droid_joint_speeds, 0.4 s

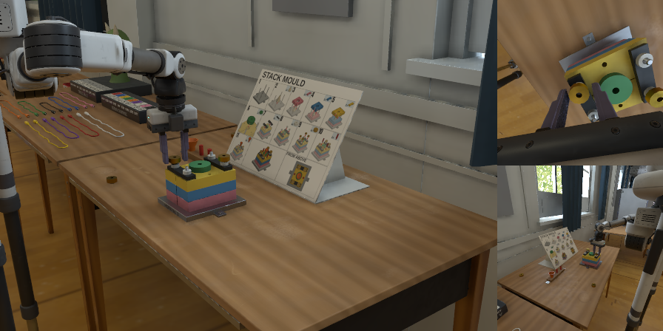R joints 83 106 -93 140 -82 75 138, 547 -70 127, 1 1 -100, 99 12 1, 37. Torso joints 658. Base. Camera 384 -1382 564, 24 91 -33, 96 -26 -2

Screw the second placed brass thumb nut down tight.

[0.01, -0.09, 0.04, 0.00, -0.04, 0.09, -2.07, 0.66, 0.000, 0.000, 0.000, 0.000]
